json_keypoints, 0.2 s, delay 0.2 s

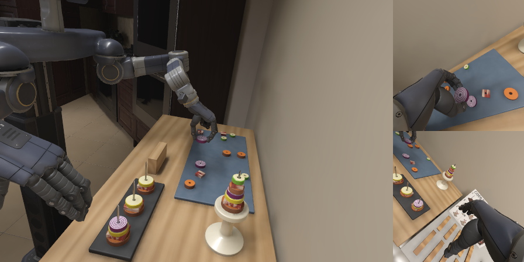R 443 -433 273, -1 1 -100, 88 48 0, 96, tips 15 -12 123, 21 106 124, 4 106 125, -13 107 122, -28 104 102. L 531 147 155, 0 0 -100, -95 -32 0, 34, tips 15 -21 124, 24 -70 126, 7 -70 125, -10 -43 56, -22 -42 51. Base. Camera 717 -625 542, -24 88 -42, 94 32 12
{"right": {"points": [443.2, -433.6, 393.4, 391.7, -460.7, 273.5, 493.5, -405.1, 273.3], "thumb": [15.0, -12.0, 123.1], "index": [21.1, 105.6, 124.2], "middle": [3.9, 106.3, 125.3], "ring": [-12.5, 106.7, 121.6], "little": [-28.1, 104.4, 102.2]}, "left": {"points": [530.8, 146.5, 275.1, 505.3, 138.1, 155.0, 556.8, 155.7, 155.1], "thumb": [15.0, -20.8, 124.3], "index": [23.6, -70.3, 125.7], "middle": [6.6, -69.9, 125.4], "ring": [-10.0, -42.8, 55.9], "little": [-21.8, -41.9, 50.8]}, "base": [0.0, 0.0, 0.000]}

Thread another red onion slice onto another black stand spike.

{"right": {"points": [443.2, -434.1, 392.8, 391.7, -461.3, 272.9, 493.5, -405.7, 272.7]}, "left": {"points": [499.5, 50.2, 282.9, 480.5, 44.1, 162.9, 518.0, 56.9, 162.9], "thumb": [15.9, -29.1, 122.6], "index": [23.6, -66.0, 124.3], "middle": [6.5, -65.6, 124.2], "ring": [-10.2, -43.1, 55.7], "little": [-21.4, -41.9, 50.8]}, "base": [-0.1, -0.1, 0.000]}
